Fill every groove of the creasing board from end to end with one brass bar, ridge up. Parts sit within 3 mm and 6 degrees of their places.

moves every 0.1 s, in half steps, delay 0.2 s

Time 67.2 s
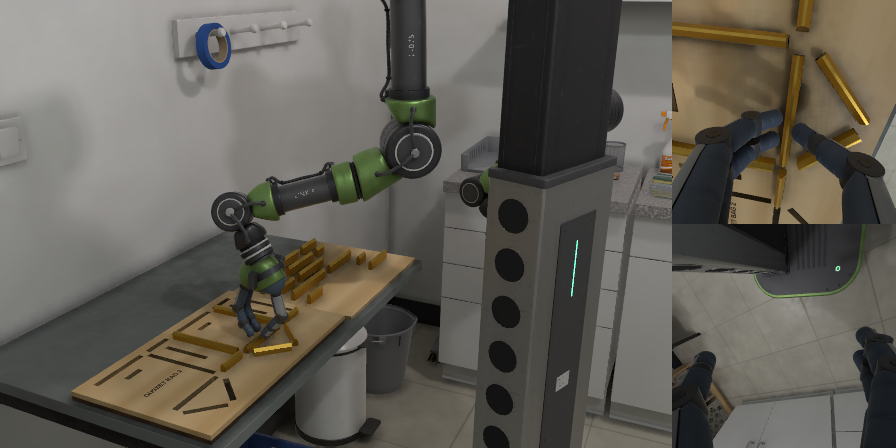C518 R605666647519596480434528570126t500425646i512574647m488574647e628562623 L460653564489599505590512458009t500516644i512489646m488489646e533569574

L539492630t500501501
L548498653503502500500
L552500663
L554500667503502500500
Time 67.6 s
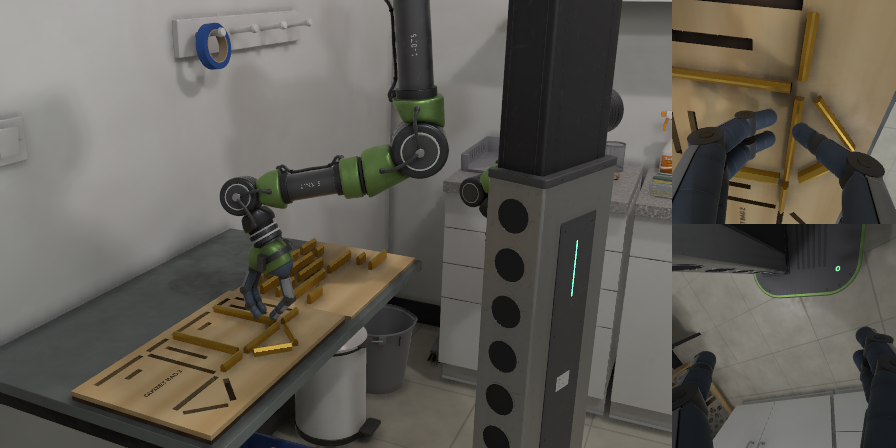C518 R605666648519596480434528570126t500425646i512574647m488574647e628562623 L465651580489599504590512458015t500517645i512485646m488485646e536568570

L555500668
L554500667503502497500
L552502663501502496500
L548504647
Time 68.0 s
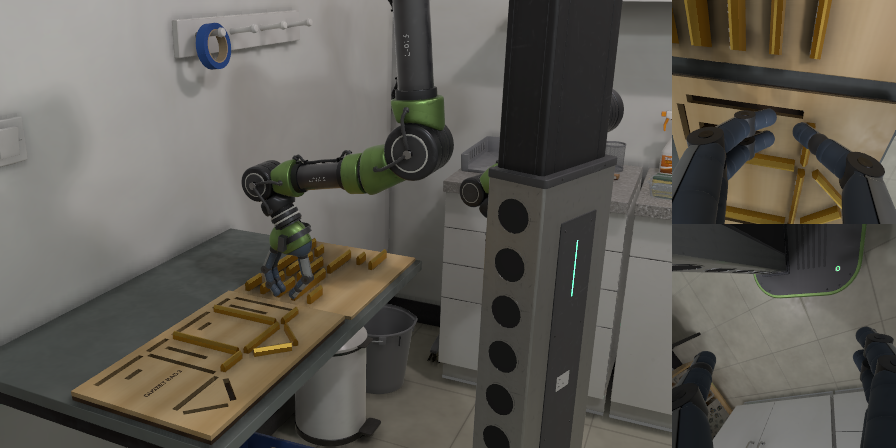C518 R605666648519596480434528570126t500425646i512574647m488574647e628562623 L473651606488599504589512457015t500517645i512484646m488484646e532568567

L539508624
L528508588
L517506554
L510502527
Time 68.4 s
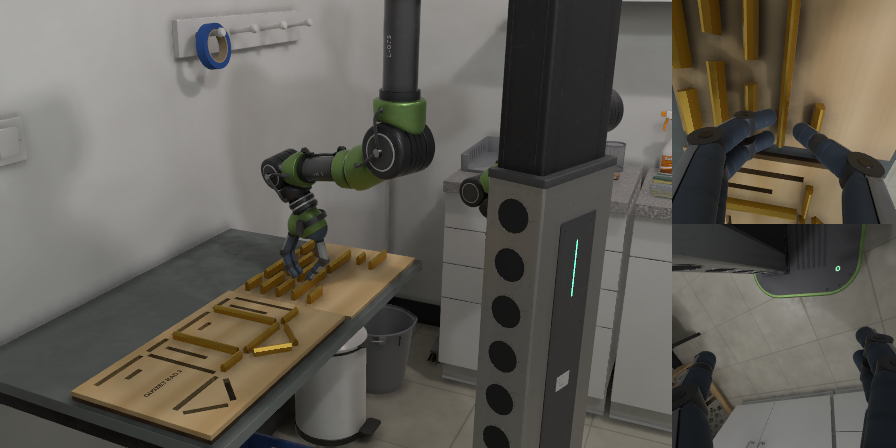C518 R605666648519596480434528570126t500425646i512574647m488574647e628562623 L480652629490599504589511456015t500517645i512484646m488484646e523569573

hold
hold
hold
L500500500
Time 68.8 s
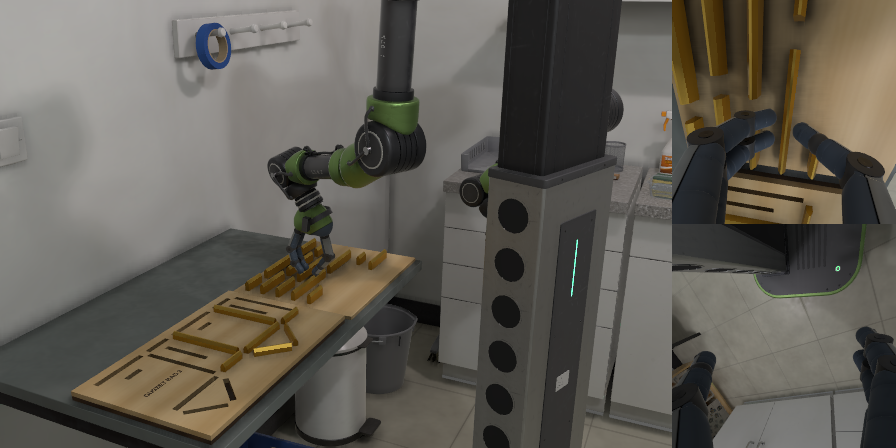C518 R605666648519596480434528570126t500425646i512574647m488574647e628562623 L482652634490599504589511456015t500517645i512484646m488484646e522569575

hold
L500506500
L501516499
L501526499
L501534499
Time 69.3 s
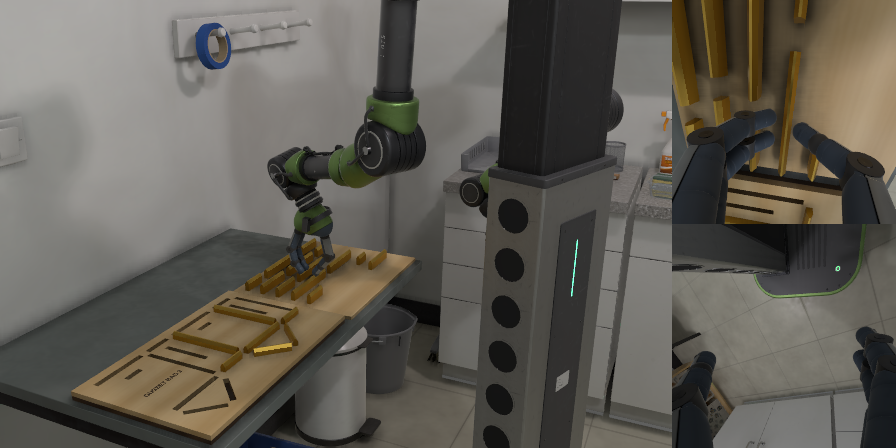C518 R605666648519596480434528570126t500425646i512574647m488574647e628562623 L482653634490599505589511456015t500517645i512484646m488484646e522569575

L500532500t500499500i500501500m500501500
L501526499t500492497i500507498m500506498
L501516499t500496500i500504500m500504500
L501508499t500500501i500504501m500503501
